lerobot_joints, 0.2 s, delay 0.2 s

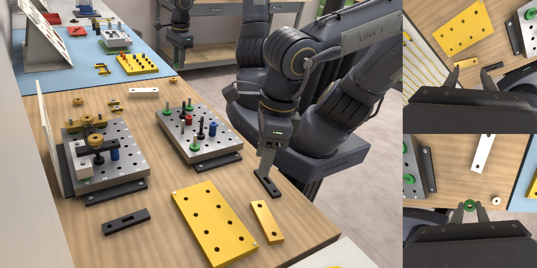R joints -31 -7 -44 122 -28 61 -8, 299 -338 134, 0 -1 -100, 15 -99 1, 29. L joints 30 8 33 106 -27 70 -22, 388 279 173, 0 1 -100, -56 -83 0, 50. Torso joints 528. Base. Camera 733 600 540, -42 -70 -57, -88 46 8
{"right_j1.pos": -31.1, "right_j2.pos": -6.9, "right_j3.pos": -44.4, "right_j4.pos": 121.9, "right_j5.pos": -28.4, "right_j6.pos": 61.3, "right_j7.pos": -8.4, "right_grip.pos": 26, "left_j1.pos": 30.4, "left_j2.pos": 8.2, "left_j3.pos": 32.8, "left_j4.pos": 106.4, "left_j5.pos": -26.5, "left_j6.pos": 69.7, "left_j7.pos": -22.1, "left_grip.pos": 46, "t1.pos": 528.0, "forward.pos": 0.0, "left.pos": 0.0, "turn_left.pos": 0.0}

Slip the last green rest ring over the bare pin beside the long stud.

{"right_j1.pos": -37.5, "right_j2.pos": 3.8, "right_j3.pos": -35.2, "right_j4.pos": 120.7, "right_j5.pos": -20.9, "right_j6.pos": 58.9, "right_j7.pos": 3.4, "right_grip.pos": 0, "left_j1.pos": 30.5, "left_j2.pos": 8.2, "left_j3.pos": 32.8, "left_j4.pos": 106.4, "left_j5.pos": -26.5, "left_j6.pos": 69.7, "left_j7.pos": -22.1, "left_grip.pos": 46, "t1.pos": 528.1, "forward.pos": 0.2, "left.pos": -0.1, "turn_left.pos": 0.0}
